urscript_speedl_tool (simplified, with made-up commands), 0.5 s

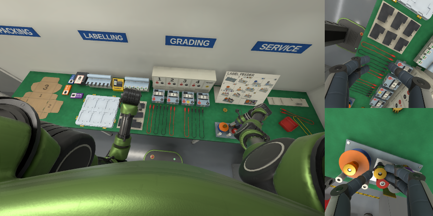R 569 920 281, 0 100 -1, 95 1 32, 26, tips 0 -22 144, 12 20 146, -12 22 146. L -162 700 346, 0 100 0, -28 0 96, 38, tips 0 28 145, 12 -27 147, -12 -27 147. Base. Camera 1010, 0 91 42, 100 0 0

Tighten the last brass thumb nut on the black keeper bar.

right: speedl(in_tool([0.001, 0.002, -0.003, -0.01, 0.01, 0.51]), a=5)
right: rq_move(211)
right: set_thumb([0.000, 0.002, 0.001])
right: set_index([0.000, 0.005, 0.001])
right: set_middle([0.000, -0.014, 0.000])
left: speedl(in_tool([0.000, 0.000, 0.000, 0.00, 0.00, 0.00]), a=5)
left: rq_move(177)
left: set_thumb([0.000, 0.000, 0.000])
left: set_index([0.000, 0.000, 0.000])
left: set_middle([0.000, 0.000, 0.000])
set_base([0.000, 0.000, 0.000])
